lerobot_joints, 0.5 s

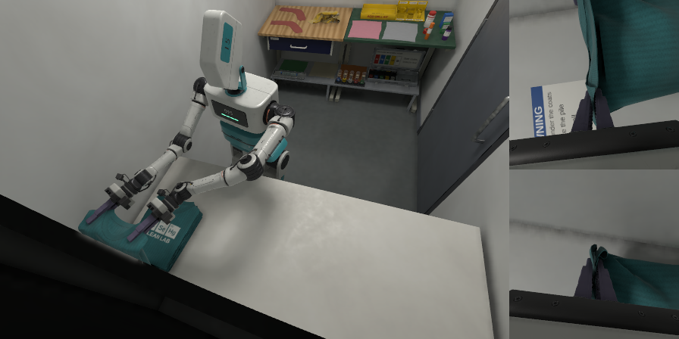R joints 57 -3 -15 55 145 31 -48, 854 -186 343, 99 -13 -3, -3 -1 -100, 7. L joints 94 9 -111 64 0 -46 22, 808 23 344, 99 -13 -3, -3 -1 -100, 7. Torso joints 395. Base. Camera 775 683 1218, -43 -40 -81, -56 82 -11
{"right_j1.pos": 56.6, "right_j2.pos": -2.6, "right_j3.pos": -15.0, "right_j4.pos": 55.0, "right_j5.pos": 145.1, "right_j6.pos": 31.1, "right_j7.pos": -47.7, "right_grip.pos": 6, "left_j1.pos": 94.2, "left_j2.pos": 9.0, "left_j3.pos": -111.4, "left_j4.pos": 63.7, "left_j5.pos": -0.4, "left_j6.pos": -46.2, "left_j7.pos": 21.9, "left_grip.pos": 5, "t1.pos": 394.6, "forward.pos": 0.0, "left.pos": 0.0, "turn_left.pos": 0.0}

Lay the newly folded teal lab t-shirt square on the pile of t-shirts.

{"right_j1.pos": 57.0, "right_j2.pos": -3.3, "right_j3.pos": -14.4, "right_j4.pos": 51.9, "right_j5.pos": 141.9, "right_j6.pos": 28.9, "right_j7.pos": -44.8, "right_grip.pos": 3, "left_j1.pos": 92.6, "left_j2.pos": 8.3, "left_j3.pos": -111.4, "left_j4.pos": 61.7, "left_j5.pos": -2.1, "left_j6.pos": -45.5, "left_j7.pos": 22.9, "left_grip.pos": 3, "t1.pos": 394.7, "forward.pos": -0.2, "left.pos": 0.0, "turn_left.pos": 0.0}
